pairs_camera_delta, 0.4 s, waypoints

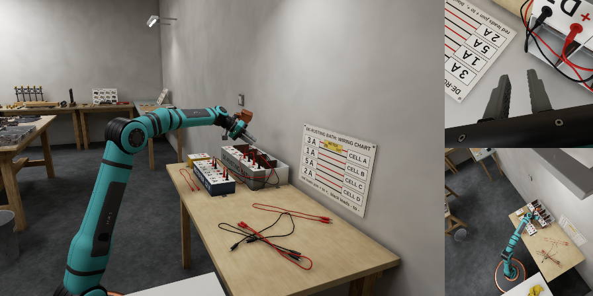R 159 -35 1418, 80 59 10, -45 48 75, 24. Camera 619, 1 -96 -28

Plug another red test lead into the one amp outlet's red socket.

position x=+73 y=+44 z=-101 rotation rx=-27.1 ry=-20.1 rz=+5.9
